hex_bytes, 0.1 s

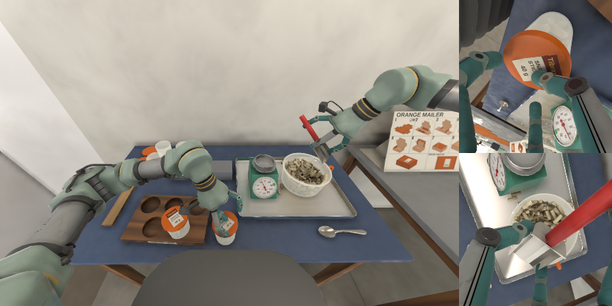R 299 320 428, -37 89 27, 68 7 73, 88, tips 0 -11 147, 67 40 145, -53 42 145. L -12 479 241, 34 92 -18, -80 38 46, 53, tips 0 3 145, 43 -25 147, -44 -25 146. Base. Head 0 40. Camera 1368, 0 65 76, 100 0 0

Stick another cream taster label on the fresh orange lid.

8008008008008008007B48008008008008008008008008008077CC7C17867FF8018398007FD7F0800800800800800800800800800800800
